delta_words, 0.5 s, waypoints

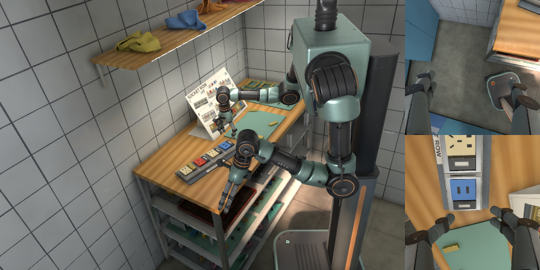R -3 924 1348, -1 100 0, -65 -1 76, 64, tips 0 -41 146, 12 40 147, -12 40 147. L -14 795 773, -29 96 3, 46 11 88, 126, tips 0 75 145, 12 -74 147, -12 -74 147. Base. Camera 1011, -9 56 82, 99 15 0

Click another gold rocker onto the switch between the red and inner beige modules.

R right 148 down 11 away 33 ccw 13 tipright 1 open 1t500500500i500500500m500500500 L right 0 tipaway 0 B500500500
